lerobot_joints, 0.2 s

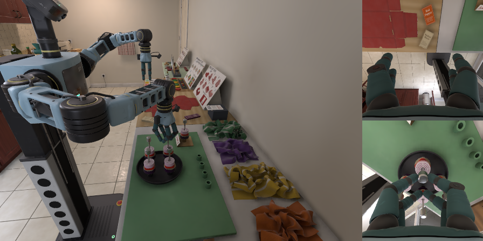R joints 90 44 -92 100 -90 88 -78, 482 -166 1017, 0 0 -100, 70 -71 0, 15, tips 19 -15 131, 19 17 131, -19 9 128, -19 -7 128. L joints 143 68 -124 114 113 -98 131, 402 305 1170, 0 0 -100, 0 -100 0, 112, tips 19 66 131, 19 -66 131, -19 -66 131, -19 66 131. Torso joints 762. Base. Camera 455 -787 1444, 13 87 -48, 99 -14 2
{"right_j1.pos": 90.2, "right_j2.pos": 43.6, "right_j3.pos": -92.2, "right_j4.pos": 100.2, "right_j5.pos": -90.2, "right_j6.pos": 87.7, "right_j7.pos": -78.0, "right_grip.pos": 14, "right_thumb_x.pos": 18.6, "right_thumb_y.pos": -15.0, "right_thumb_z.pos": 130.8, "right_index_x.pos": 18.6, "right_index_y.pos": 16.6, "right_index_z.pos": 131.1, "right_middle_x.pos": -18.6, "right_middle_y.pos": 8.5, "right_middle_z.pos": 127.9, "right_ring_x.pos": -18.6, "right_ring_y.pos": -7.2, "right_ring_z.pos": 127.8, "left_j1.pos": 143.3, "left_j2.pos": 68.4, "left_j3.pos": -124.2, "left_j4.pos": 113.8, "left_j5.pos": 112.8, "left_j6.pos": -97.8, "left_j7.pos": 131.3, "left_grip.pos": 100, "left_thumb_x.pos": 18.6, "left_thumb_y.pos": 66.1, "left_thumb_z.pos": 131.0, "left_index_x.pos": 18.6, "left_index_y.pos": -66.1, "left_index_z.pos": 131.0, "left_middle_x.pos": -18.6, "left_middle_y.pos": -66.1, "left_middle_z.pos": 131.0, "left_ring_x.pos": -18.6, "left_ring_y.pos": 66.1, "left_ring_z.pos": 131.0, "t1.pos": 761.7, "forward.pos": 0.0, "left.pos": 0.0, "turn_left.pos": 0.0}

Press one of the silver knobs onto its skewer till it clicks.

{"right_j1.pos": 89.9, "right_j2.pos": 43.7, "right_j3.pos": -92.3, "right_j4.pos": 100.2, "right_j5.pos": -90.4, "right_j6.pos": 87.4, "right_j7.pos": -78.1, "right_grip.pos": 0, "right_thumb_x.pos": 18.6, "right_thumb_y.pos": -11.0, "right_thumb_z.pos": 129.8, "right_index_x.pos": 18.6, "right_index_y.pos": 9.6, "right_index_z.pos": 129.1, "right_middle_x.pos": -18.6, "right_middle_y.pos": 11.5, "right_middle_z.pos": 128.9, "right_ring_x.pos": -18.6, "right_ring_y.pos": -10.2, "right_ring_z.pos": 128.8, "left_j1.pos": 143.3, "left_j2.pos": 68.4, "left_j3.pos": -124.2, "left_j4.pos": 113.8, "left_j5.pos": 112.7, "left_j6.pos": -97.8, "left_j7.pos": 131.3, "left_grip.pos": 100, "left_thumb_x.pos": 18.6, "left_thumb_y.pos": 66.1, "left_thumb_z.pos": 131.0, "left_index_x.pos": 18.6, "left_index_y.pos": -66.1, "left_index_z.pos": 131.0, "left_middle_x.pos": -18.6, "left_middle_y.pos": -66.1, "left_middle_z.pos": 131.0, "left_ring_x.pos": -18.6, "left_ring_y.pos": 66.1, "left_ring_z.pos": 131.0, "t1.pos": 761.7, "forward.pos": -0.1, "left.pos": -0.2, "turn_left.pos": 0.0}
